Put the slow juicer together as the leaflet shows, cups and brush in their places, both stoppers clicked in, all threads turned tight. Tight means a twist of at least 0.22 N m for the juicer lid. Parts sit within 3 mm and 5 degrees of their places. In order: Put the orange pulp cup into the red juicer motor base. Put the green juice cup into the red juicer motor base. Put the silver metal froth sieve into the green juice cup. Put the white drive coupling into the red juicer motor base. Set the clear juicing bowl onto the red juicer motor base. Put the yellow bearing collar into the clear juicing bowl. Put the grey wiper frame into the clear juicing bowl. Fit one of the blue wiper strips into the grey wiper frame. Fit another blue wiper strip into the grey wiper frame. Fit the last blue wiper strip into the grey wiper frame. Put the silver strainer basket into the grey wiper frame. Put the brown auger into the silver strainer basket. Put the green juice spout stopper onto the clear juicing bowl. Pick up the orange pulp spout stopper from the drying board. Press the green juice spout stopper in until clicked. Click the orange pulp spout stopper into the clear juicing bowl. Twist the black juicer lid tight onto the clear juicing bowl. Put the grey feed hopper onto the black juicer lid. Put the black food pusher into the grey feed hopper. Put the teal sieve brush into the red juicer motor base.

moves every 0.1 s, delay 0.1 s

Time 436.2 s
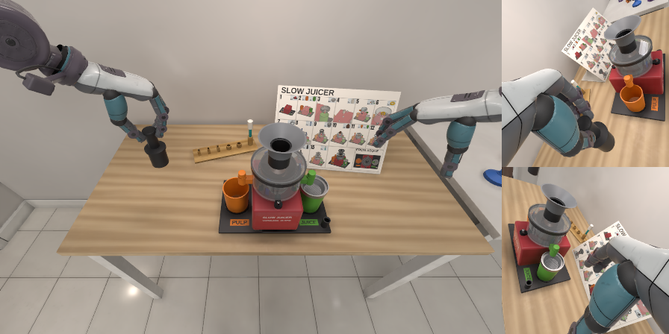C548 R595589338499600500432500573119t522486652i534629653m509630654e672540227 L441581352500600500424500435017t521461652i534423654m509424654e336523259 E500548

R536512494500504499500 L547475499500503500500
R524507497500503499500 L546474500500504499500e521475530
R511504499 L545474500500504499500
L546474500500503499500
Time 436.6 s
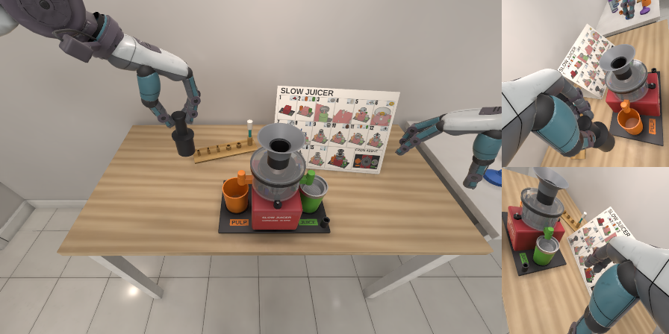C548 R608594336500600499436500577119t522486652i534629653m509630654e672542216 L461570352500600500420500440017t521461652i534423654m509424654e344513273 E500548

R500500500 L547475499500503500500e527475529
L547474499500503500500e529473527
L547474498500503500500e532475527
L547476498500503499500e532477525
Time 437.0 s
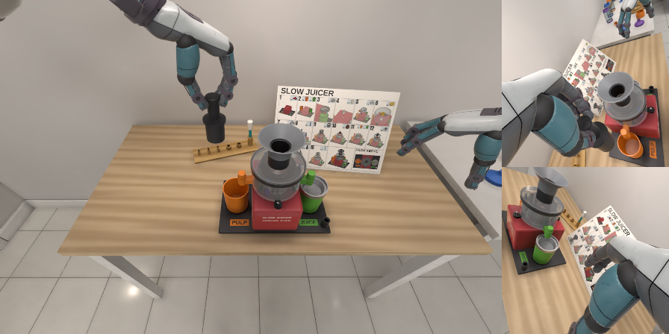C548 R608594336500600499436501577119t522486652i534629653m509630654e672541216 L481558352499600500418500443017t521461652i534423654m509424654e356502286 E500548

L549480499501503499500e535479526
L551487499500503499500e538481527
L551494499500504500500e539485527
L548499500501503500500e538487524
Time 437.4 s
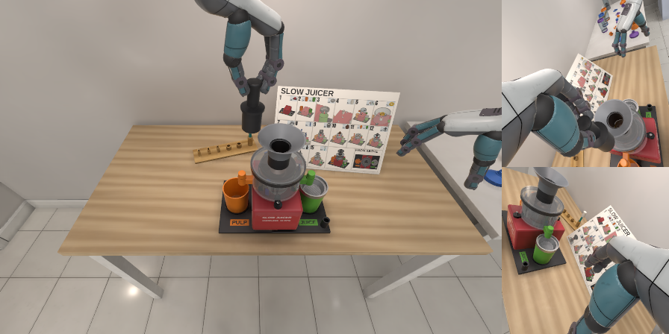C548 R608594336500600499436501577119t522486652i534629653m509630654e672541216 L503551351500600500415500447017t521461652i534423654m509424654e372492297 E500548

L537510499501502499500e528495519
L523519499500502499500e517502514
L508524499500501499500
L500522500t500488497
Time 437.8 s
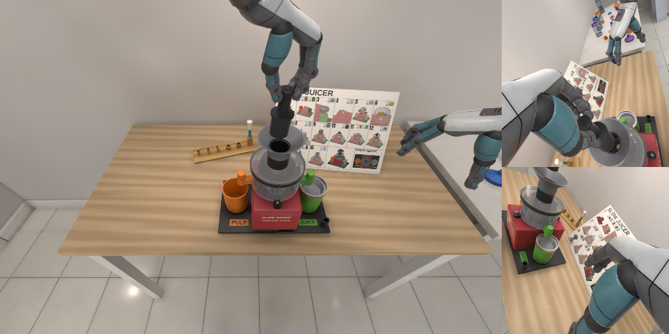C548 R608594336500600499436501577119t522486652i534629653m509630654e672541216 L517557351499600500413499450017t521461652i534423654m509424654e384489306 E500548

L499513500
L500505500
hold
hold
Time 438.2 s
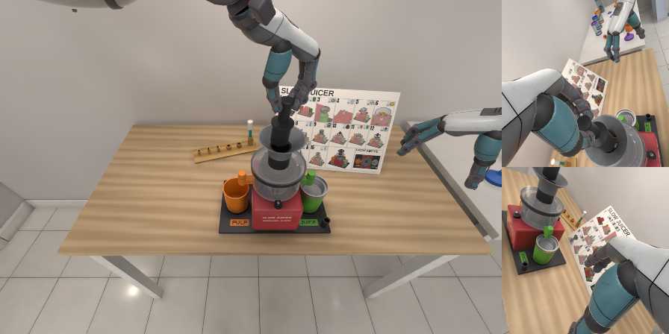C548 R608594336500600499436501577119t522486652i534629653m509630654e672541216 L517561351500600500413500450017t521461652i534423654m509423654e385492308 E500548

hold
hold
hold
hold
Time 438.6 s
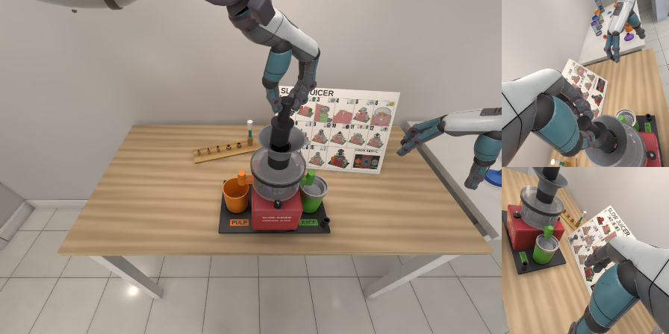C548 R608594336500600499436500577119t522486652i534629653m509630654e672541216 L517561351500600500413500450017t520461652i534423654m509423654e385492308 E500548

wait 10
Lt502489497i499506498
hold
hold
hold
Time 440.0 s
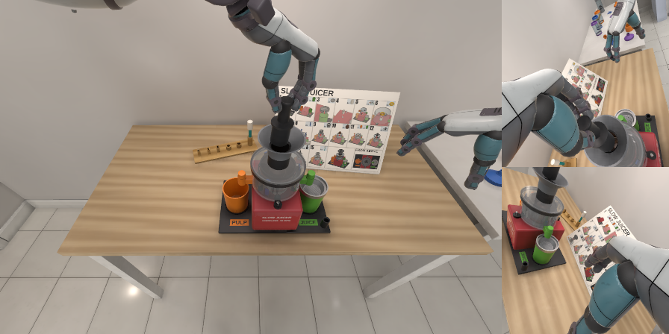C548 R608594336500600499436500577119t522486652i534629653m509630654e672541216 L517561351500600500413500450017t521461652i534423654m509423654e385492308 E500548

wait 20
L500503500500500499500
L500506501501500497500
L499509501501500497500
L499510501501500497500
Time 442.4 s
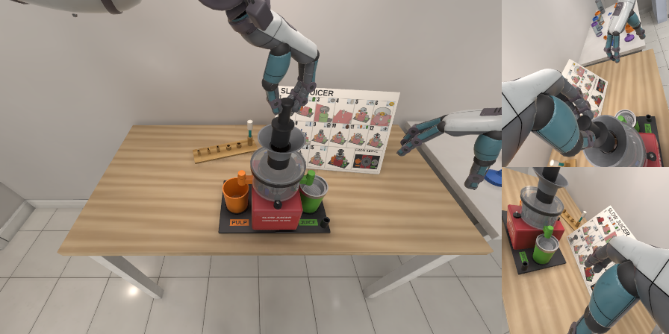C548 R608594336500600499436500577119t522486652i534629653m509630654e672541216 L517563351502600501413502450017t521461652i534423654m509423654e384493308 E500548

L500511500e498505501
L501512500e501503502
L501516500e502504503
L500520500e501507504
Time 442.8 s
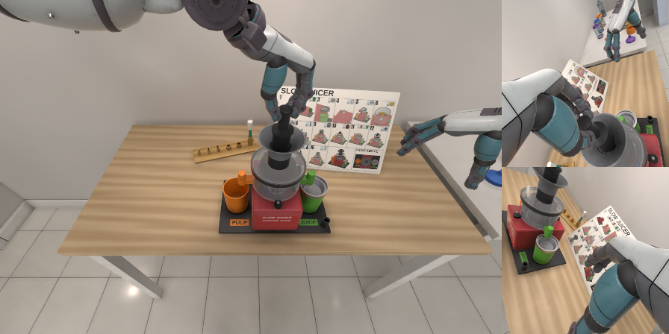C548 R608594336500600499436501577119t522486652i534629653m509630654e672541216 L517567351505600502414505450017t521461652i534423654m509423654e383496308 E500548

L500520500e501507504
L500518500
L499516499
L500512500
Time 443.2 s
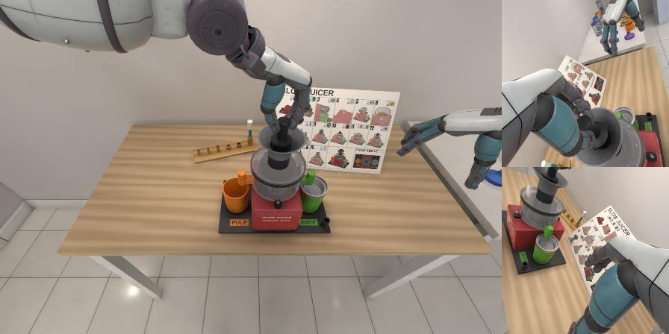C548 R608594336500600499436501577119t522486652i534629653m509630654e672541216 L517576351504600502414505450017t521461652i534423654m509423654e384499310 E500548

L500506500
L500502500
hold
hold
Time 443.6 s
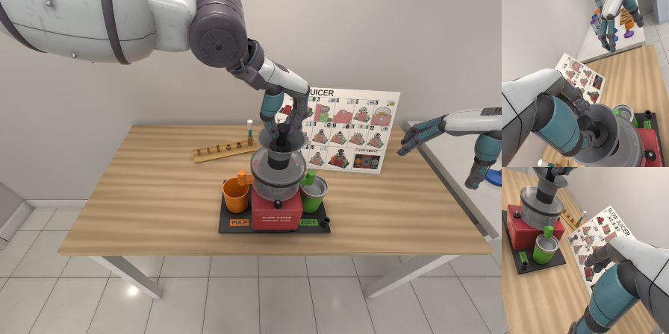C548 R608593336500600499436500577119t522486652i534629653m509630654e672541215 L517579351505600502414505450017t521461652i534423654m509423654e383500311 E500548

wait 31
Lt501494498i500503499m500503499
L500499500t499500500i500501500m500501500
Lt500501500i500499500m500499500
L500498500
Lt500501500i500499500m500499500
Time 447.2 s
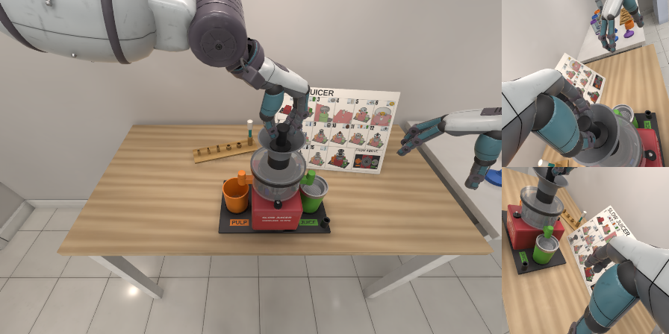C548 R608593336500600499436500577119t522486652i534629653m509630654e672541216 L517579351505600502414505450020t521463653i534422654m509422654e383500311 E500548

L500497500i500499500m500498500
L500491500t500505500i500494500m500494500
L500482501t500510500i499490500m500490500
L500476501e500489495
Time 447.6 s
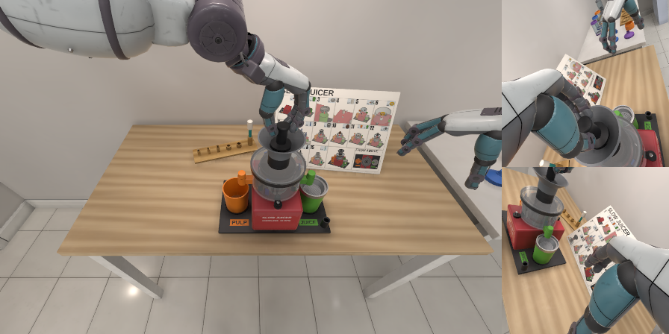C548 R608593336500600499436501577119t522486652i534629653m509630654e672541215 L517576351505600502414505450028t521466653i534418654m509418654e383500310 E500548

L500477502i500496500e501488495
L498489511501500501500t501501500e502495499
L495504522502500502500e503502503
L492517533504500503500
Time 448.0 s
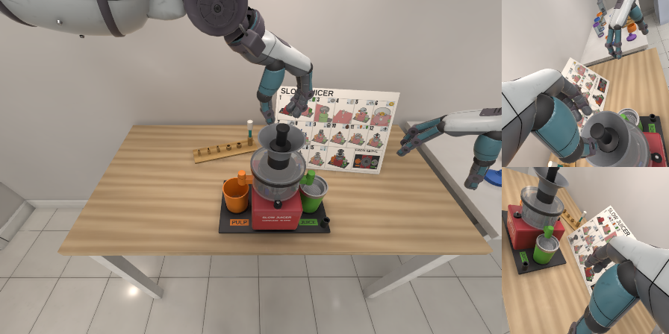C548 R608594336500600499436500577119t522486652i534629653m509630654e672542216 L516569355504600503414505450041t521473653i534412654m509412654e383496309 E500548

L490526539505500504500
L490530542505500504500e508513511
L490530543506500504500e509513511
L490530542506500504500e509514511
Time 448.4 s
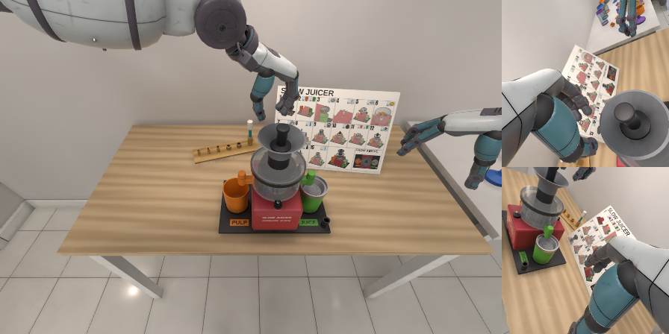C548 R608594336500600499436501577119t522486652i534629653m509630654e672541215 L512580372498600509413503450041t522472653i534412654m509411654e386501313 E500548

L490530542506500504500e509515511
L490530543506500504500e510515511
L490531543506499504500e513515512
L489532543506499504500e512517512
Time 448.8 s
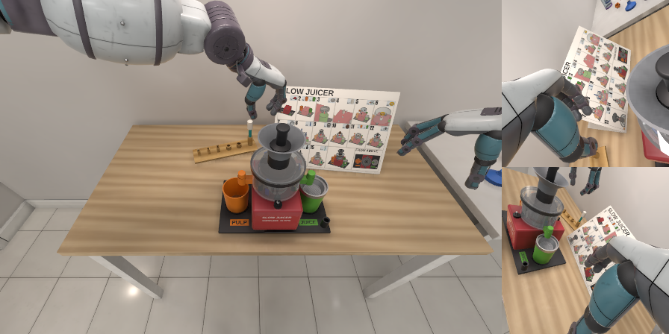C548 R608593336500600499436501577119t522486652i534629653m509630654e672541216 L507593390492598517413502450041t522472653i534412654m509411654e391507318 E500548

L490529543507500504500e513517511
L490531543507500504500e515519512
L490531543506500504500e516520512
L490529542506500504500e518519512
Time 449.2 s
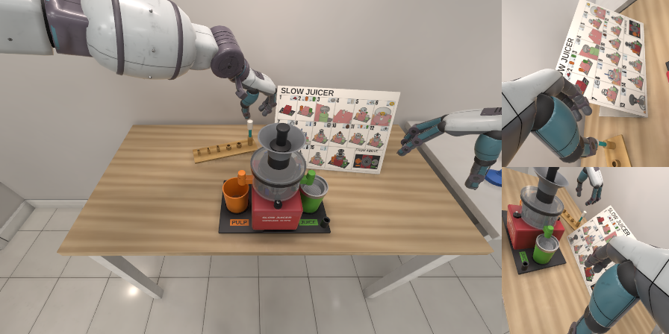C548 R608593336500600499436501577119t522486652i534629653m509630654e672541216 L503606409486596525413500450041t522472653i534412654m509411654e397515323 E500548

L491529540506500503500e518518511
L493522532505500502500e512516507
L495515522504500502500
L497507511
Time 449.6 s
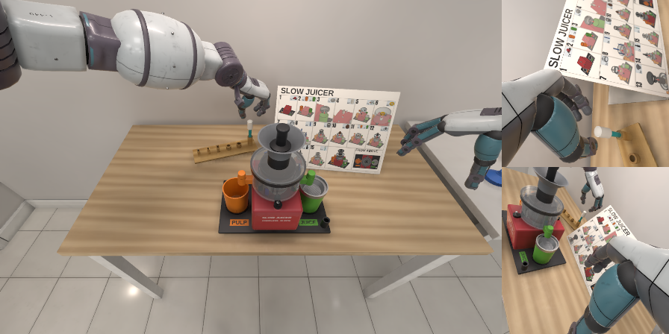C548 R608594336500600499436501577119t522486652i534629653m509630654e672541215 L499617424482594530413500450041t522472653i534412654m509411654e404523328 E500548

hold
hold
hold
hold
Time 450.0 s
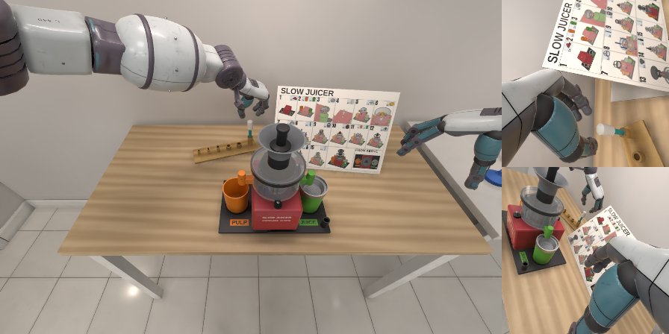C548 R608594336500600499436500577119t522486652i534629653m509630654e672541216 L498618426482593532413500450041t522472653i534412654m509411654e405525329 E500548

hold
hold
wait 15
L499508501501500501500t500499500i500501500m500501500
L498516501t500496500i500504500m500504500
